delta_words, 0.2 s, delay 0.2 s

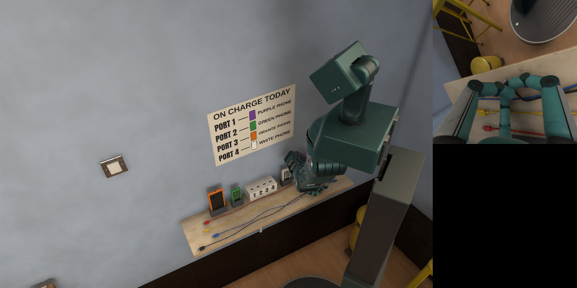R 377 1281 1045, 34 93 -17, -82 38 43, 10, tips 0 9 127, 14 8 136, -13 7 136. Base. Camera 1285, -8 65 76, 99 12 0

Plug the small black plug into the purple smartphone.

R right 4 down 1 away 2 ccw 16 close 10t500501500i477487481m522487481
